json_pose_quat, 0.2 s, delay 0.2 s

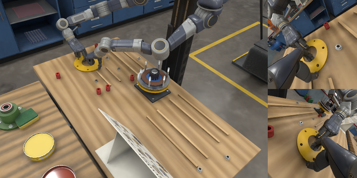R 440 -421 14, 0 0 -100, -1 100 0, 44, tips 15 17 124, 24 76 125, 6 76 125, -10 41 57, -22 42 52. L 439 -287 15, 0 0 -100, -1 100 0, 44, tips 15 -18 124, 23 -77 125, 7 -77 125, -10 -42 56, -22 -42 51. Base. Camera 1191 560 896, -58 -42 -70, -61 79 4
{"right": {"position": [0.440, -0.421, 0.014], "rotation": [0.001, 0.006, -1.000, 0.002], "gripper": 0.044, "thumb": [0.015, 0.017, 0.124], "index": [0.024, 0.076, 0.125], "middle": [0.006, 0.076, 0.125], "ring": [-0.010, 0.041, 0.057], "little": [-0.022, 0.042, 0.052]}, "left": {"position": [0.439, -0.287, 0.015], "rotation": [0.002, -0.005, 1.000, 0.002], "gripper": 0.044, "thumb": [0.015, -0.018, 0.124], "index": [0.023, -0.077, 0.125], "middle": [0.007, -0.077, 0.125], "ring": [-0.010, -0.042, 0.056], "little": [-0.022, -0.042, 0.051]}, "base": [0.000, 0.000, 0.000]}

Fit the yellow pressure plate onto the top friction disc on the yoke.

{"right": {"position": [0.441, -0.420, 0.027], "rotation": [0.001, 0.004, -1.000, 0.003], "gripper": 0.029, "thumb": [0.018, 0.045, 0.118], "index": [0.023, 0.063, 0.122], "middle": [0.005, 0.061, 0.121], "ring": [-0.011, 0.042, 0.056], "little": [-0.022, 0.042, 0.051]}, "left": {"position": [0.440, -0.287, 0.027], "rotation": [0.002, -0.005, 1.000, 0.003], "gripper": 0.029, "thumb": [0.017, -0.045, 0.117], "index": [0.022, -0.062, 0.122], "middle": [0.005, -0.062, 0.121], "ring": [-0.011, -0.043, 0.056], "little": [-0.021, -0.041, 0.052]}}
